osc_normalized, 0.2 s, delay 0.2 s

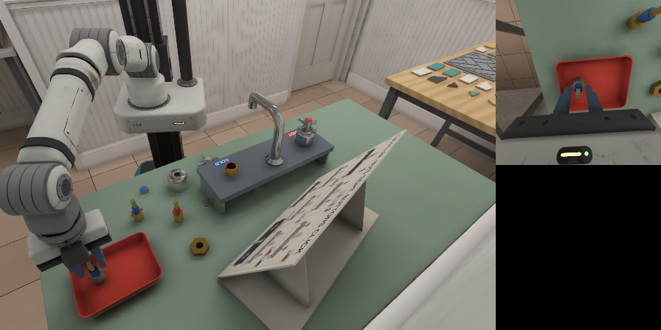R 794 -34 887, 0 0 -100, -42 91 0, 29. Camera 1096 201 1414, -72 15 -68, 16 99 5

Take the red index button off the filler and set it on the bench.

[-0.030, 0.046, 0.153, 0.000, 0.000, 0.000, 0.24]
